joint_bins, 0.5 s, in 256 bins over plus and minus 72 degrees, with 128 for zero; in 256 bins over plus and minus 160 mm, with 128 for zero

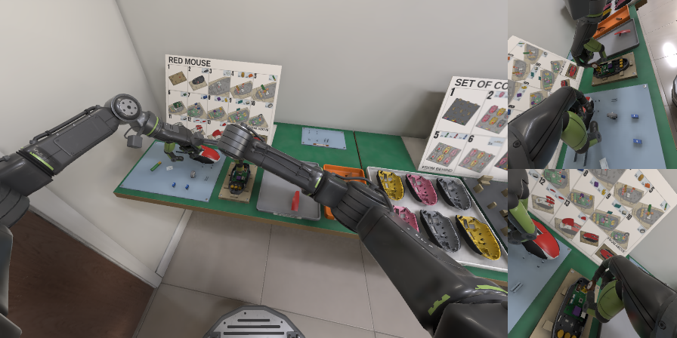R joints 60 3 -65 83 17 -96 72, 555 36 42, 4 0 -100, 98 -19 4, 9, tips 18 29 106, 18 64 108, 6 43 65, -10 41 57, -21 40 52. L joints 73 46 -72 75 104 -65 -49, 561 215 59, 1 0 -100, -33 94 -1, 7, tips 17 -31 107, 18 -63 108, 6 -43 74, -10 -40 66, -21 -39 59. Torso joints 381. Base. Head 0 48. Camera 103 2 523, 67 0 -74, 0 -100 0

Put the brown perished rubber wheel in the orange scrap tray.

126 151 133 151 137 130 119 0 128 128 128 128 128 128 128 129 127 127 129 126 128 128 128 128 128 128 128 128 128 128 19 128 128 128 128 128 128 128 128 128 128 128 128 128 128 128 128 128 128 128 128 128
